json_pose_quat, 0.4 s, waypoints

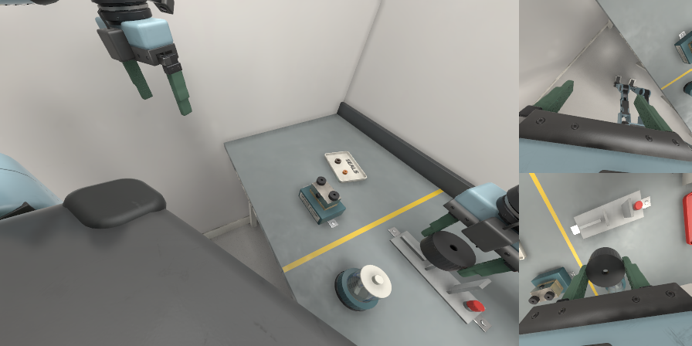R 450 -189 970, 1 0 -100, -65 -76 -1, 59. L 369 381 1128, 0 0 -100, 0 -100 0, 110. Base. Camera 186 42 1290, 56 35 -75, 53 -85 0
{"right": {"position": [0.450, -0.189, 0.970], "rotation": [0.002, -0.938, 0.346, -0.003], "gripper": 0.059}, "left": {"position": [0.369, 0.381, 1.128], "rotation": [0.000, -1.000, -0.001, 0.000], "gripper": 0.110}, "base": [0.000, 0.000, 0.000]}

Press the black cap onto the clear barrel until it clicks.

{"right": {"position": [0.368, -0.122, 0.983], "rotation": [0.004, -0.982, 0.191, 0.004], "gripper": 0.048}}
